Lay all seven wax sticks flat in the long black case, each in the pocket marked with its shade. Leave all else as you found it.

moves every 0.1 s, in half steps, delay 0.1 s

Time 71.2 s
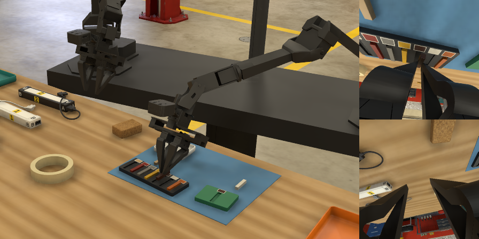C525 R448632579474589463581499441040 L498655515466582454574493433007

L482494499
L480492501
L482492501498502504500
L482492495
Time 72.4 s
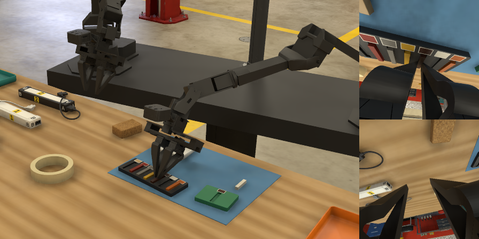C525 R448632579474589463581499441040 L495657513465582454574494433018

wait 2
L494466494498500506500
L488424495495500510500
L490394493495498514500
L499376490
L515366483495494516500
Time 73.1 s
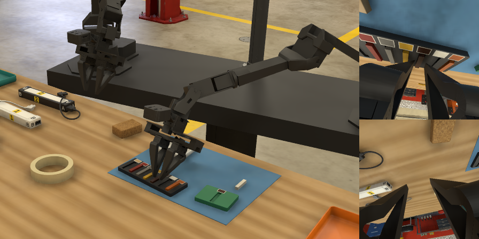C525 R448632579474589463581499441040 L495657513465582454574493433019

L540372472493490514500
L566390464493486514505
L586406463493484514500
L602418468493484514500
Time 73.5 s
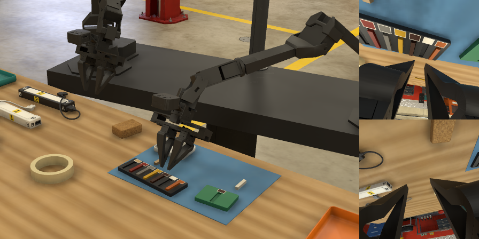C525 R448632579474589463581499441040 L501649511467581452576494436023

L612432477495486514500
L615444485495488514500
L611454495497490512500
L600462500497492512500
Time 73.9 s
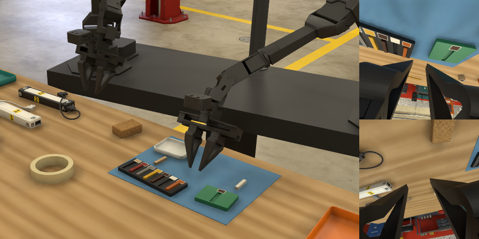C525 R448632579474589463581499441040 L518648508470581449582495443024

L588466506499496512500
L572470509499498512500
L556472508499498510500
L542476507
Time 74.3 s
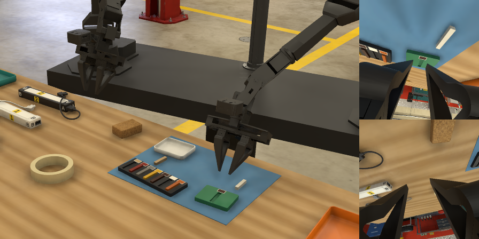C525 R448632579474589463581499441040 L534651510471581450584497446024

L528486504497498508500
L516486501498500506500
L506478498
L498470496
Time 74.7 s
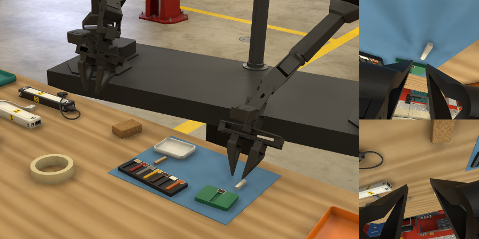C525 R448632579474589463581499441040 L541655512472582451585498447024

hold
hold
L498482496498504504500
L502498498500508502500
L504506498500510500500
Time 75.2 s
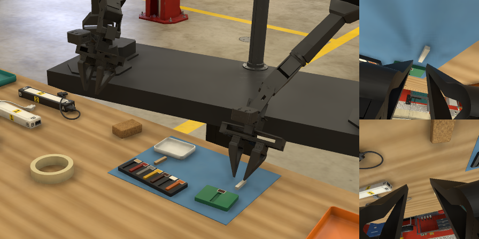C525 R448632579474589463581499441040 L541655512472583451584497446024

L504508498500510500500
L502508498500508502500
L502508498
hold
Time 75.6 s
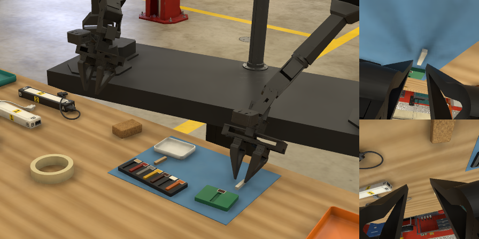C525 R448632579474589463581499441040 L542657512470583453581497442024

hold
L500498498
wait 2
L500498498
L500500498500500502476
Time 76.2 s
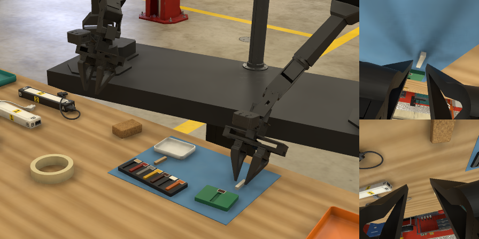C525 R448632579474589463581499441040 L542658512469583453581497441024

hold
L498500498
hold
L496490496
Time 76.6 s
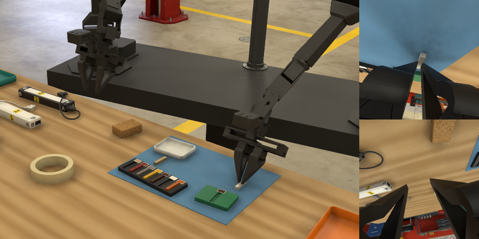C525 R448632579474589463581499441040 L542659512469583453581497441007

L488454493496500506500
L477418489493502510500
L453416483494502506500
L425420475494502504500
L396428471496502502500
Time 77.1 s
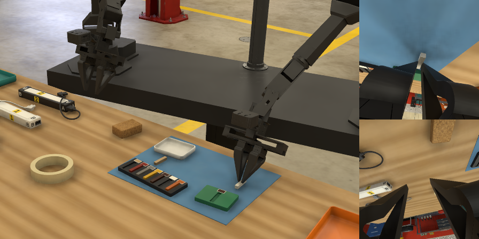C525 R448632579474589463581499441040 L542657512470583454580496440007

L377450474498504498500
L373470482500506494500
L372480492502508496500
L383488505504508496500
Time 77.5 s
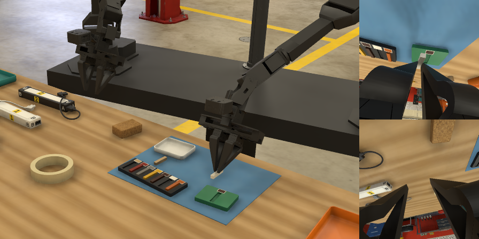C525 R448632579474589463581499441040 L525648507470583453579493439007

L395496511506510498500
L411500516506510498500
L425504517506510500500
L439504516504508500500
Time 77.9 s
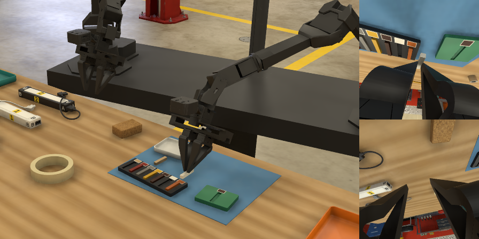C525 R448632579474589463581499441040 L510649508471585457575493435007

L451504515502506502500
L463502512
L471500508
L480494505500502504500
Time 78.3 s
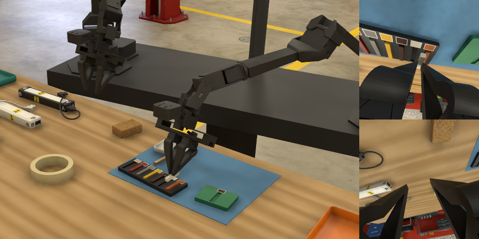C525 R448632579474589463581499441040 L502653510470587460573494432007

hold
L490482499
hold
L492480497
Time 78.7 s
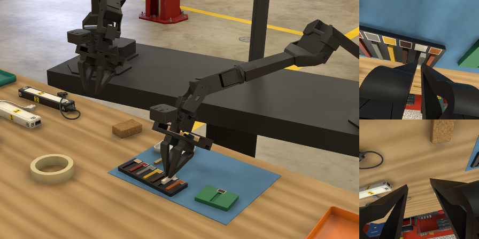C525 R448632579474589463581499441040 L501655511470587461573494431007

L490484497498500504500
L488490495
L488496497496498504500
L488496497
L484492499498500504500
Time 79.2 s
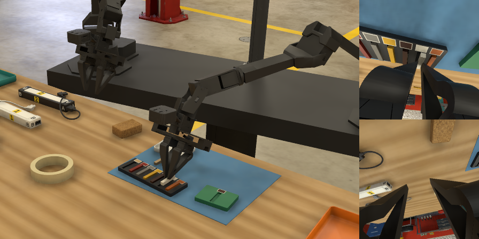C525 R448632579474589463581499441040 L500656511470587461573494432007

L482492499
L484492495
L489492489
L491490487
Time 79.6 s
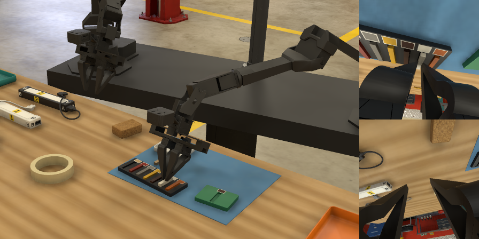C525 R448632579474589463581499441040 L499657510470587460573494432007

hold
hold
L497484490
L499484490498500502512
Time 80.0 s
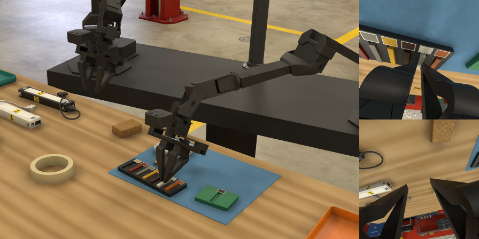C525 R448632579474589463581499441040 L498657510470587460573494431007

hold
hold
hold
L496478494498500504500
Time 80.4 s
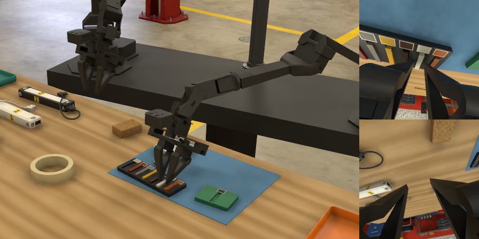C525 R448632579474589463581499441040 L498657509470587460572494431019

L490440493496500508500
R503478490494500498484 L487402491495500512500
R516484471496500502500 L491380491
R533488446496500506500 L499364488
R555496419495500510500 L515350479
R574502401493500512500 L536346468493500516521
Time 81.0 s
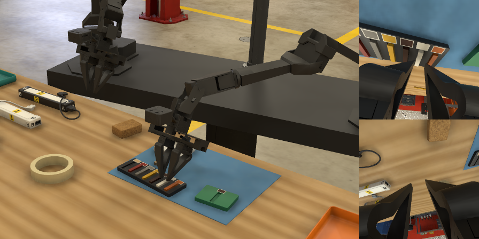C525 R449631577474589462581499441024 L499654510471587461572493431019

R587504391489500511500 L565358462
R595510388487500511500 L587370459491500513500
R601516392485500511500 L605384463
R605524400483500511500 L616396469
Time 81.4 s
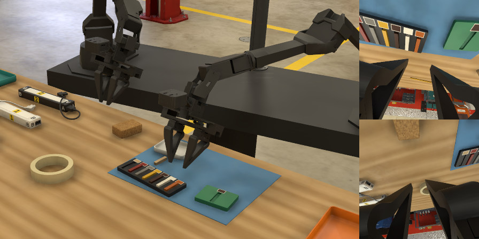C525 R461633562468586459580502441024 L508643506470587461572494431040

R608530411481500511500 L628408478493498512500
R607534423481502509500 L633418486
R602536436481502509500 L629426492
R595536448482502507500 L617432495
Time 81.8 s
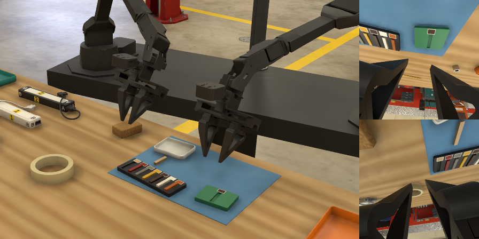C525 R479640547463580453580502440024 L530637503469586460573494431040

R583534459484500505500 L596438496
R572530467486500505500 L574444495
R558524474486500503500 L546448495
R545518479
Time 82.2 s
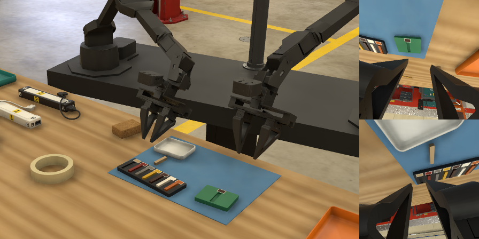C525 R490647541460576448579500439024 L544635503469586460573494432040

R533510484490502501500 L508452495
R523502487
R515494489
hold
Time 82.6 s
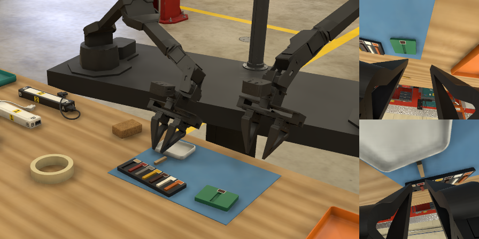C525 R495653540459573446579500439024 L547635503469586460573494432040

hold
hold
R508488493
R511494491
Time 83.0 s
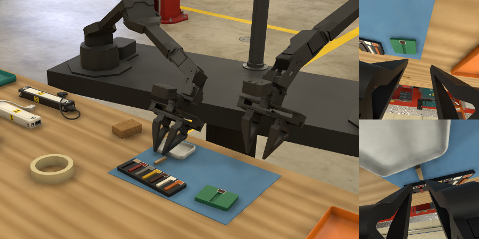C525 R496654539458573446579500438024 L547635503469586460573495432040

R513498489
R511498489
R511496491
hold
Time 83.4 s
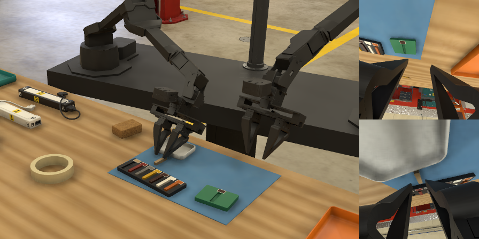C525 R497656539458573446579500438024 L547635503469586460573495432040

R508486493
hold
hold
hold
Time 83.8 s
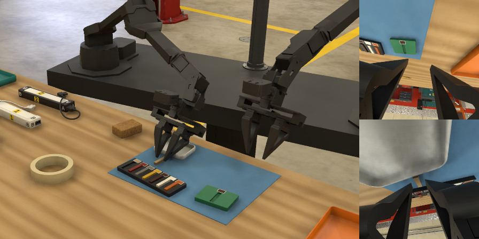C525 R497657538458573446579500439024 L547635503469586460573495432040

R495482486496502498500
R487482479
R481484477
R479484477496504500500
R485484479
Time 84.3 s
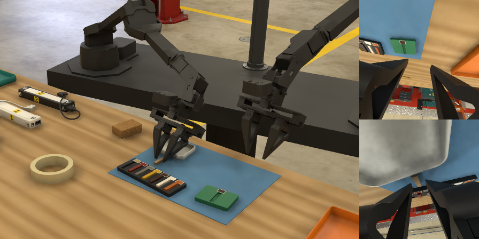C525 R496657537458573446579500438024 L547635503469586460573495432040

R491482483
hold
hold
hold
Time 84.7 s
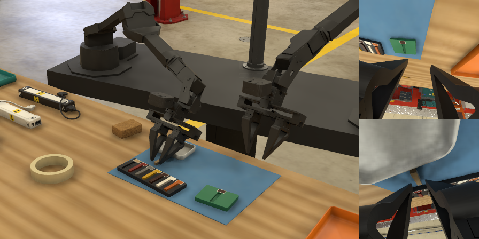C525 R494658536457573447578500437024 L547635503469586460573495432040

hold
R499482492496500498476
hold
hold
hold
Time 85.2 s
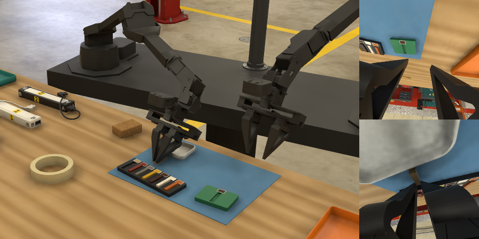C525 R494658535457573447578500437007 L547635503469586460573495432040

R503462490494500498500
R507426486490500495500
R497400482490500493500
R479382481492500494500
R457374475494500494500
